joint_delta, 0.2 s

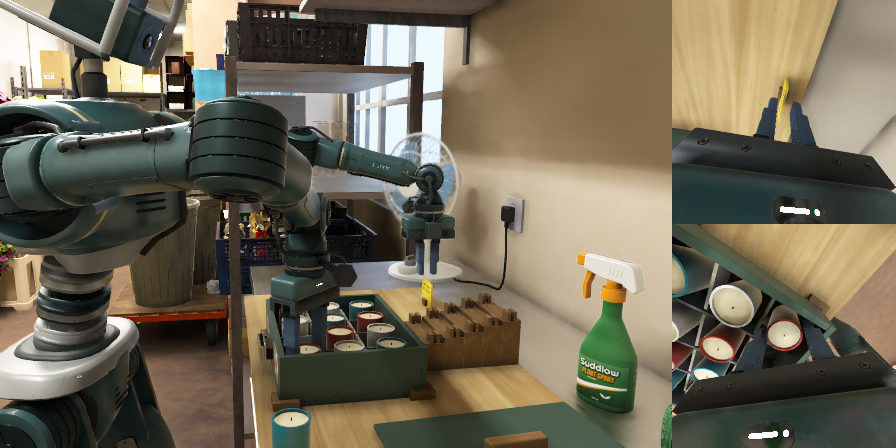R joints 99 30 -112 118 -91 71 -61, 365 -86 80, 0 0 -100, -54 -84 0, 50. L joints 95 36 -114 48 -72 77 -69, 604 373 95, 0 0 -100, 98 21 0, 19. Torso joints 474. Base. Camera 430 -898 407, -3 99 -16, 100 3 1

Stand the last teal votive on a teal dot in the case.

R515507512507518513496500 L500500500501500500500500 B500500500
